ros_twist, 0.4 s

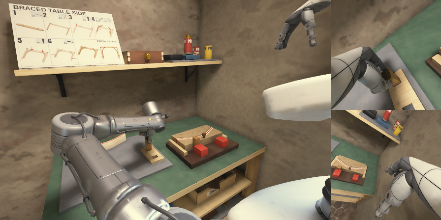R 469 -322 560, 0 0 -100, 100 0 0, 104, tips 9 -10 133, 25 112 135, 7 113 135, -11 113 131. L 738 225 92, 0 0 -100, -95 -33 0, 9, tips 15 -32 134, 17 -67 135, 7 -47 76, -11 -44 68. Base. Camera -45 267 525, 93 -18 -32, -20 -98 -3

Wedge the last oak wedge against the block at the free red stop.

right_twist: {linear: {x: 0.000, y: 0.000, z: 0.000}, angular: {x: 0.00, y: 0.00, z: 0.00}}
right_gripper: {position: 0.104}
right_thumb: {thumb_x: 0.000, thumb_y: 0.000, thumb_z: 0.000}
right_index: {index_x: 0.000, index_y: 0.000, index_z: 0.000}
right_middle: {middle_x: 0.000, middle_y: 0.000, middle_z: 0.000}
right_ring: {ring_x: 0.000, ring_y: 0.000, ring_z: 0.000}
left_twist: {linear: {x: -0.005, y: -0.071, z: 0.192}, angular: {x: 0.00, y: 0.00, z: 0.00}}
left_gripper: {position: 0.000}
left_thumb: {thumb_x: 0.000, thumb_y: 0.000, thumb_z: 0.000}
left_index: {index_x: 0.000, index_y: 0.003, index_z: 0.001}
left_middle: {middle_x: 0.000, middle_y: 0.000, middle_z: -0.010}
left_ring: {ring_x: 0.000, ring_y: -0.003, ring_z: -0.009}
cmd_vel: {linear: {x: 0.000, y: 0.000}, angular: {z: 0.000}}
